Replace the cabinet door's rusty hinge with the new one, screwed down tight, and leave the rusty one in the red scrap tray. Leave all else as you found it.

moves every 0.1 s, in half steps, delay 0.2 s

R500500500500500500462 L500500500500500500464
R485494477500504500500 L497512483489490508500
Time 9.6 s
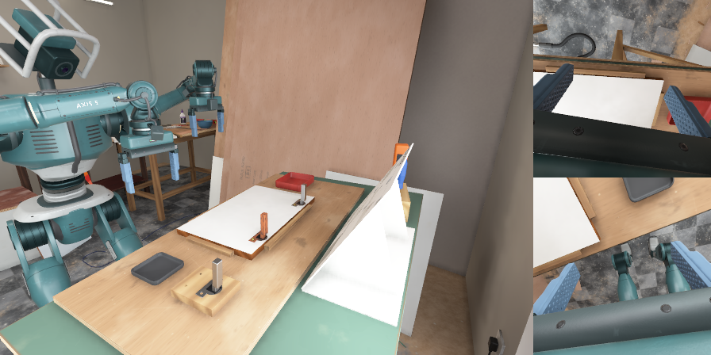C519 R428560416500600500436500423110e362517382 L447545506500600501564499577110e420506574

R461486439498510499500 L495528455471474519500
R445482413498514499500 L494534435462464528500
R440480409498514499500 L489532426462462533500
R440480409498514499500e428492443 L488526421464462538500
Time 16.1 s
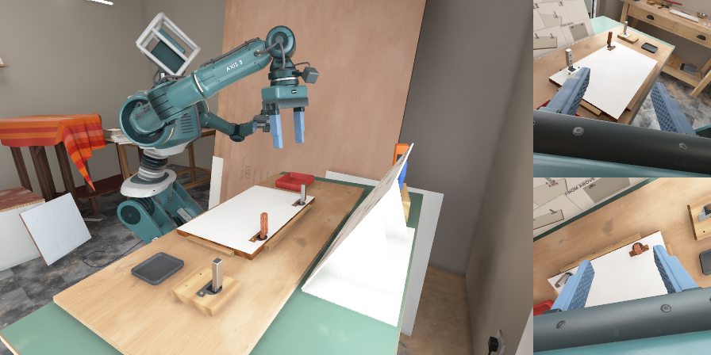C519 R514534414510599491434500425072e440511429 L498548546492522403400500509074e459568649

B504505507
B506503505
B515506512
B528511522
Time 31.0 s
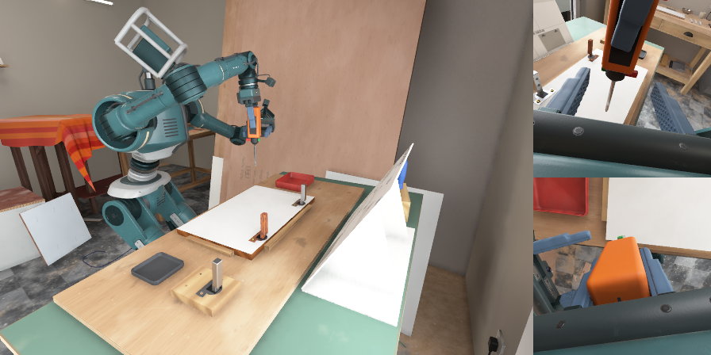C519 R489537504513599497480500402042e448501442 L489548515480522405402500521074e463568624

B501480486
B500475482
B500471480
B500468478
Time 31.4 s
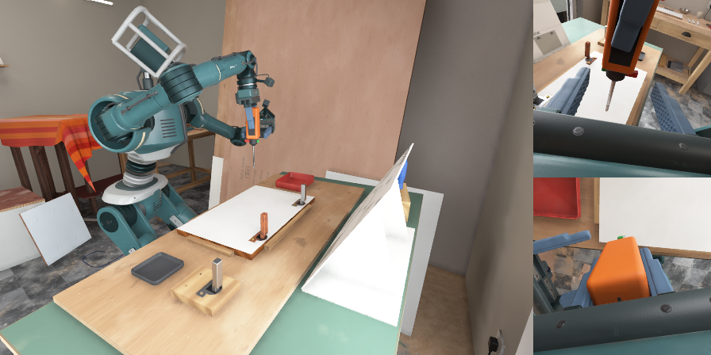C519 R487537495512599497477500403042e443501432 L487548505477522405403500524074e465568614

B501466476
B501465475
B500465475
B500467477
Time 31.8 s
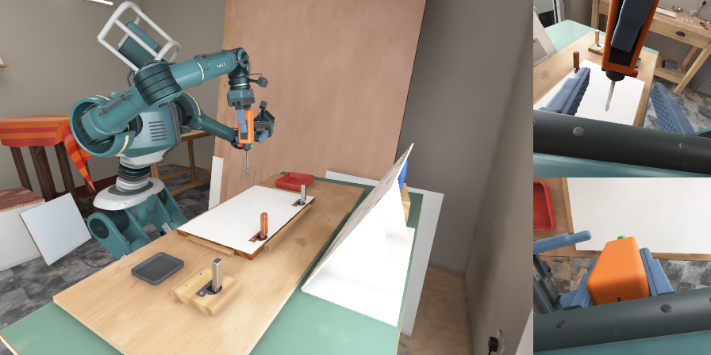C519 R481537474512599496470500405042e433501414 L482548484470522407405500530074e468568593

B501470479
B501474481
B500479485
B500485489
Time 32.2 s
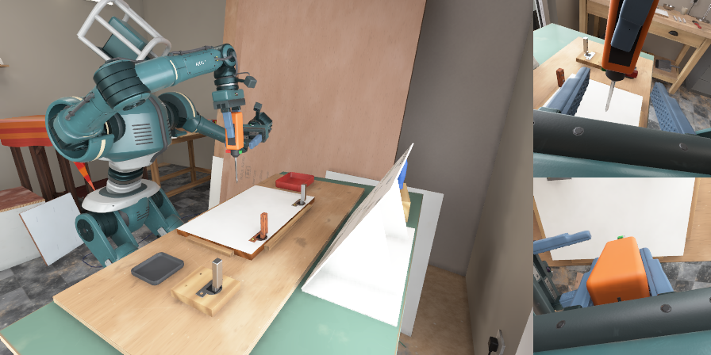C519 R475537455512599495464500407042e424501401 L476548466465522409407500536074e469568578

B500491493
B501496497
B505495497
B512489493
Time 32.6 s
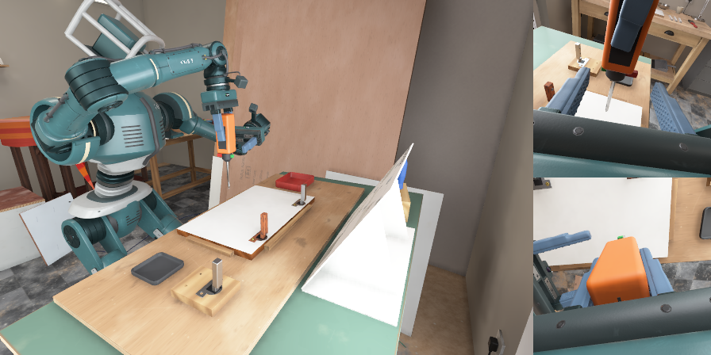C519 R471537445512599495461500408042e418501392 L472548455461522410408500540074e469568568

B520481487
B526474483
B531470480
B533467478
